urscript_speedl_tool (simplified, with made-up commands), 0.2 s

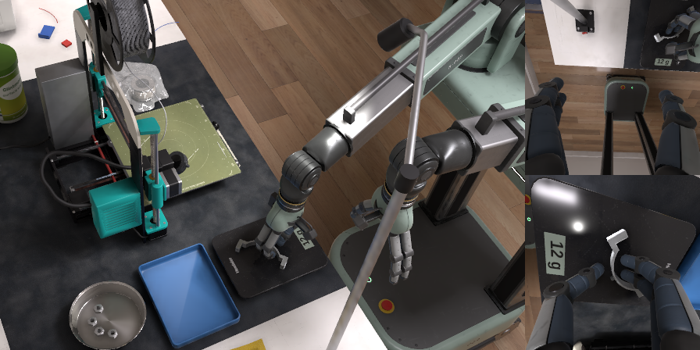R 160 1269 809, -10 99 -8, -71 -12 -70, 22, tips 0 -20 145, 12 19 147, -12 19 147. L 326 1057 690, 0 100 0, -46 0 89, 126, tips 0 75 145, 12 -74 147, -12 -74 147. Camera 1309, 8 78 62, 99 -10 0

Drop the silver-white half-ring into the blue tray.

right: speedl(in_tool([0.000, 0.000, 0.002, 0.00, 0.00, 0.00]), a=5)
right: rq_move(210)
right: set_thumb([0.000, 0.000, 0.000])
right: set_index([0.000, 0.000, 0.000])
right: set_middle([0.000, 0.000, 0.000])
left: speedl(in_tool([0.000, 0.000, 0.000, 0.00, 0.00, 0.00]), a=5)
left: rq_move(0)
left: set_thumb([0.000, 0.000, 0.000])
left: set_index([0.000, 0.000, 0.000])
left: set_middle([0.000, 0.000, 0.000])
